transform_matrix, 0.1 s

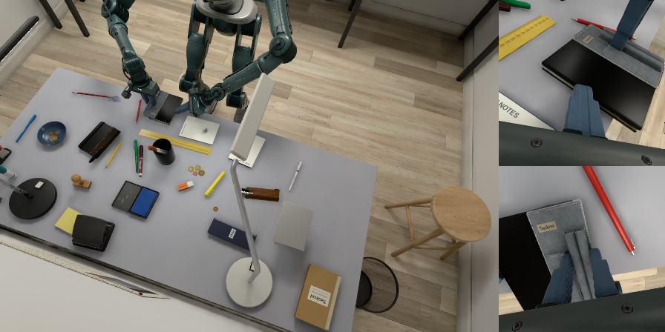R 541 -119 32, 0 5 -100, -2 -100 -5, 22. L 537 7 21, 38 -77 -51, -90 -43 -1, 0. Base. Camera 1179 477 1111, -41 -8 -91, -31 95 5
right matrix: 1.000 -0.020 0.004 0.541 -0.020 -0.999 0.046 -0.119 0.003 -0.046 -0.999 0.032; gripper: 0.022
left matrix: 0.209 -0.901 0.381 0.537 -0.461 -0.434 -0.774 0.007 0.862 -0.014 -0.506 0.021; gripper: 0.000
base: 0.000 0.000 0.000

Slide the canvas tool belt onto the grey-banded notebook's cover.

right matrix: 1.000 -0.016 0.004 0.541 -0.016 -0.999 0.040 -0.109 0.003 -0.040 -0.999 0.032; gripper: 0.018
left matrix: 0.209 -0.901 0.380 0.537 -0.459 -0.433 -0.776 0.005 0.863 -0.012 -0.504 0.021
